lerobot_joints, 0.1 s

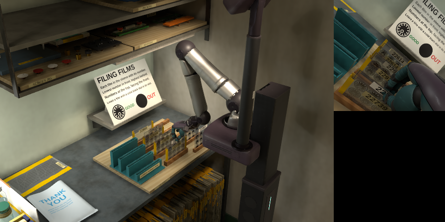R joints -3 59 -3 139 -4 -66 2, 407 23 151, 20 0 -98, 98 8 20, 0, tips 15 41 123, 23 51 125, 6 50 125, -10 43 56, -22 42 51. Torso joints 833. Camera -699 1371 1275, 58 -66 -48, -75 -66 0
{"j1.pos": -3.4, "j2.pos": 58.5, "j3.pos": -3.5, "j4.pos": 138.8, "j5.pos": -3.9, "j6.pos": -65.9, "j7.pos": 1.7, "grip.pos": 0, "thumb_x.pos": 14.6, "thumb_y.pos": 41.1, "thumb_z.pos": 122.9, "index_x.pos": 22.5, "index_y.pos": 51.3, "index_z.pos": 124.7, "middle_x.pos": 6.2, "middle_y.pos": 49.7, "middle_z.pos": 124.7, "ring_x.pos": -10.5, "ring_y.pos": 42.7, "ring_z.pos": 56.0, "little_x.pos": -22.1, "little_y.pos": 42.2, "little_z.pos": 51.1, "t1.pos": 832.9}

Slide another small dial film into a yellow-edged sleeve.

{"j1.pos": -3.5, "j2.pos": 58.0, "j3.pos": -3.5, "j4.pos": 139.0, "j5.pos": -3.9, "j6.pos": -65.5, "j7.pos": 1.7, "grip.pos": 0, "thumb_x.pos": 14.6, "thumb_y.pos": 59.6, "thumb_z.pos": 113.9, "index_x.pos": 20.5, "index_y.pos": 41.8, "index_z.pos": 120.3, "middle_x.pos": 4.7, "middle_y.pos": 38.7, "middle_z.pos": 118.2, "ring_x.pos": -10.7, "ring_y.pos": 43.0, "ring_z.pos": 56.0, "little_x.pos": -21.7, "little_y.pos": 42.2, "little_z.pos": 51.1, "t1.pos": 832.9}
